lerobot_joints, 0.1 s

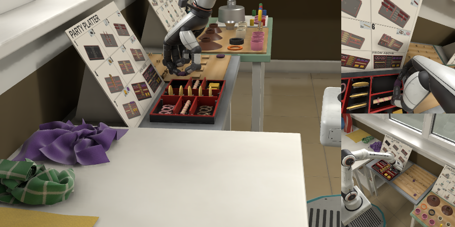R joints 0 8 115 -17 39 27, 597 22 776, -16 25 -95, 85 -45 -26, 10, tips 24 44 155, 25 88 157, 9 62 99, -14 58 87, -31 57 79. Torso joints 316. Base. Camera 169 1582 1266, 27 -89 -35, -96 -28 -4
{"j1.pos": 0.2, "j2.pos": 8.2, "j3.pos": 115.3, "j4.pos": -17.2, "j5.pos": 39.2, "j6.pos": 26.7, "grip.pos": 7, "thumb_x.pos": 24.0, "thumb_y.pos": 43.7, "thumb_z.pos": 154.8, "index_x.pos": 24.9, "index_y.pos": 87.6, "index_z.pos": 156.8, "middle_x.pos": 8.6, "middle_y.pos": 61.5, "middle_z.pos": 98.6, "ring_x.pos": -14.2, "ring_y.pos": 57.6, "ring_z.pos": 87.4, "little_x.pos": -30.6, "little_y.pos": 56.9, "little_z.pos": 78.9, "t1.pos": 316.5, "forward.pos": 0.0, "left.pos": 0.0, "turn_left.pos": 0.0}

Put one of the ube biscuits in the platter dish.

{"j1.pos": -2.3, "j2.pos": 9.1, "j3.pos": 113.9, "j4.pos": -24.4, "j5.pos": 43.9, "j6.pos": 40.6, "grip.pos": 5, "thumb_x.pos": 24.2, "thumb_y.pos": 46.3, "thumb_z.pos": 153.9, "index_x.pos": 25.0, "index_y.pos": 86.3, "index_z.pos": 155.8, "middle_x.pos": 8.5, "middle_y.pos": 61.7, "middle_z.pos": 99.1, "ring_x.pos": -14.3, "ring_y.pos": 57.9, "ring_z.pos": 88.0, "little_x.pos": -30.1, "little_y.pos": 56.9, "little_z.pos": 78.7, "t1.pos": 316.5, "forward.pos": -0.1, "left.pos": 0.0, "turn_left.pos": 0.0}
